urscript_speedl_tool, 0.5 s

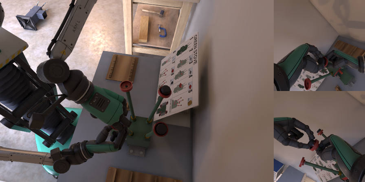R -39 536 195, 47 -18 86, 87 -8 -49, 0, tips 17 47 121, 23 53 125, 6 44 122, -10 43 56, -22 42 51. L -54 481 171, 16 98 12, -87 8 49, 20, tips 16 -30 124, 23 -64 125, 6 -66 125, -10 -41 65, -21 -39 58. Base. Camera 883, 2 87 49, 100 -2 0

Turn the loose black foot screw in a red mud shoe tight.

speedl(in_tool([0.000, 0.000, 0.000, 0.00, 0.00, 0.00]), a=5) # right
rq_move(255) # right
set_thumb([0.000, 0.000, 0.000]) # right
set_index([0.000, 0.000, 0.000]) # right
set_middle([0.000, 0.000, 0.000]) # right
set_ring([0.000, 0.000, 0.000]) # right
set_little([0.000, 0.000, 0.000]) # right
speedl(in_tool([0.000, -0.003, 0.000, 0.01, -0.01, 1.80]), a=5) # left
rq_move(245) # left
set_thumb([0.002, -0.017, -0.013]) # left
set_index([0.000, 0.009, -0.004]) # left
set_middle([0.000, 0.012, -0.007]) # left
set_ring([0.000, 0.000, -0.008]) # left
set_little([0.001, 0.000, -0.005]) # left
set_base([0.000, 0.000, 0.000])
